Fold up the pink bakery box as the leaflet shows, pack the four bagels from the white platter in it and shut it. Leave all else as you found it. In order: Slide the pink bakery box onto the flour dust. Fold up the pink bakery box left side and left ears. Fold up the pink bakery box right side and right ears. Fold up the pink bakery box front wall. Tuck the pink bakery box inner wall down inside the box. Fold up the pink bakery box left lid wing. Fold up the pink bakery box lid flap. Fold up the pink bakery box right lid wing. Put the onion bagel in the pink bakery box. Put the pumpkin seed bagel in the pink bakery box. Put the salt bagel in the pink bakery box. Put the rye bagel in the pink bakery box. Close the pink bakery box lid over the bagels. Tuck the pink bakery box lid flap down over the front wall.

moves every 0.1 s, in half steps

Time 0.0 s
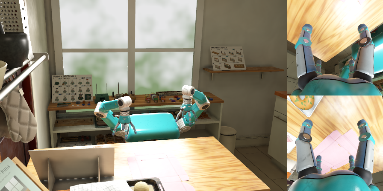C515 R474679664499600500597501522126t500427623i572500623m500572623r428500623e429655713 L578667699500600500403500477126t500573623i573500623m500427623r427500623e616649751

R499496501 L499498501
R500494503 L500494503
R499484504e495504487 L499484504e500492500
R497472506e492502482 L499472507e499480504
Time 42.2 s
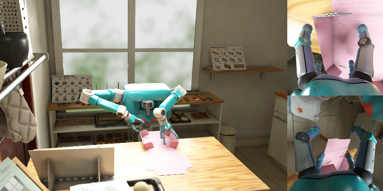C515 R492711774560569539580449467096t500445623i554500623m500555623r446500623e393645757 L553707713537593505446526420126t500572624i573500623m500427623r428500623e573634766

R502558513 L523512505
L506522503
L499522501
R499498501 L499524501
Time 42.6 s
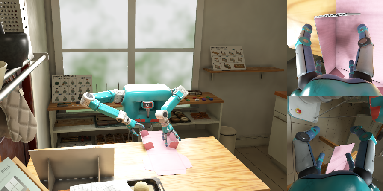C515 R493719776561568541579448467096t500445623i554500623m500555623r446500623e395650755 L555712713537593505446527420126t500572624i573500623m500427623r428500623e575635765

L501524501
L500524503
L499522501
L499528501
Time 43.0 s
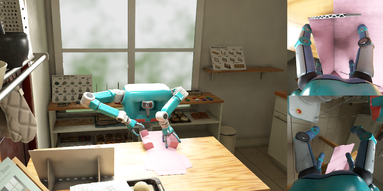C515 R493719776561568540579448467096t500445623i554500623m500555623r446500623e395650755 L556715713536593505446525420126t500572624i573500623m500427623r428500623e575637765

L499528501t500501499
L497528503r500500501
hold
hold
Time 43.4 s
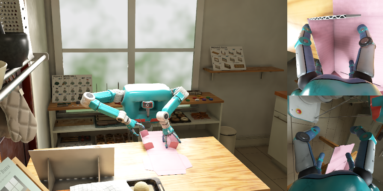C515 R493719776561568540579448467096t500445623i554500623m500555623r446500623e395650755 L556715713534594505445524420126t500572623i573500623m500427623r427500623e576637765

Li497500500m500501499
Lt500502500i485500504m500513504
Li479500505m500521505
Li479500504m500521504
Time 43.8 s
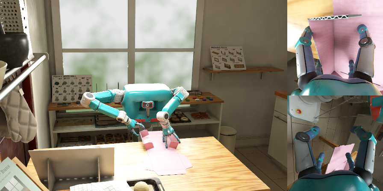C515 R493719776561568540579448467096t500445623i554500623m500555623r446500623e395650755 L556715713534594505445524420126t500572623i568500624m500432624r427500623e577637765

Li479500503m500521503
Li479500501m500521501
Li479500500m500521500
Li479500498m500521498
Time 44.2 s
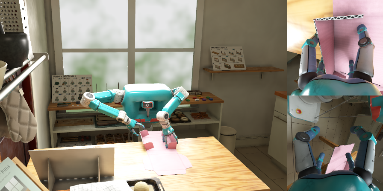C515 R493719776561568540579448467096t500445623i554500623m500555623r446500623e395650755 L556715713534594505445524420100t500571624i542500628m500458628r427500623e577637765

hold
hold
hold
hold
